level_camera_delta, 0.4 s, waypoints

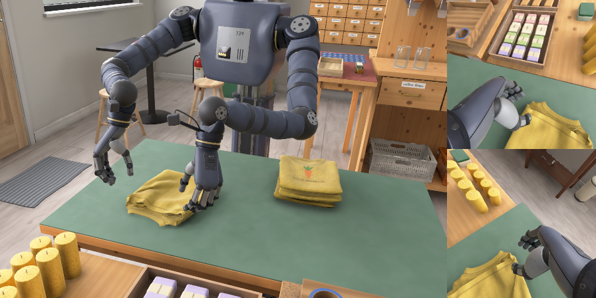R -262 496 865, 44 86 -24, -90 40 -18, 40, tips 15 19 124, 21 74 125, 4 75 125, -13 75 122, -28 77 110. L -76 496 770, -45 87 22, -37 -40 84, 40, tips 15 -20 124, 21 -74 125, 4 -75 125, -13 -75 122, -28 -77 109. Base. Camera 583, 1 43 91, 100 -3 0

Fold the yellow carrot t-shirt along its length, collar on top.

R523513504527548498501t500500500i500501500m500499500r500500500l500500500 L498514515517452479499t500501500i500500500m500500500r500500500l500500500 B500500500
